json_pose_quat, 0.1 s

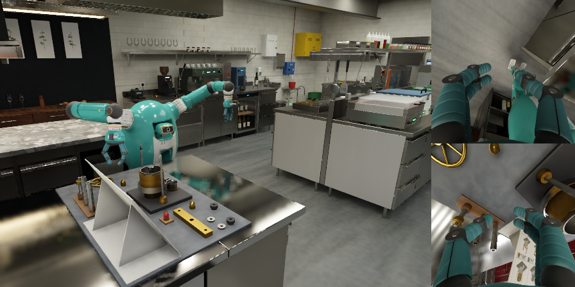R 399 -541 182, 13 -19 -97, 82 57 0, 35, tips 0 -26 146, 12 26 147, -12 26 146. L 364 385 218, -1 0 -100, 27 -96 0, 40, tips 0 29 145, 12 -28 146, -12 -28 146. Base. Camera 1544 -1213 658, -60 74 -30, 78 63 0
{"right": {"position": [0.399, -0.541, 0.182], "rotation": [0.101, 0.460, 0.880, -0.054], "gripper": 0.035, "thumb": [0.000, -0.026, 0.146], "index": [0.012, 0.026, 0.147], "middle": [-0.012, 0.026, 0.146]}, "left": {"position": [0.364, 0.385, 0.218], "rotation": [0.001, -0.991, -0.135, 0.003], "gripper": 0.040, "thumb": [0.000, 0.029, 0.145], "index": [0.012, -0.028, 0.146], "middle": [-0.012, -0.028, 0.146]}, "base": [0.000, 0.000, 0.000]}

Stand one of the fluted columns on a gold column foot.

{"right": {"position": [0.396, -0.590, 0.190], "rotation": [0.086, 0.496, 0.862, -0.053], "index": [0.012, 0.026, 0.146], "middle": [-0.012, 0.026, 0.147]}}
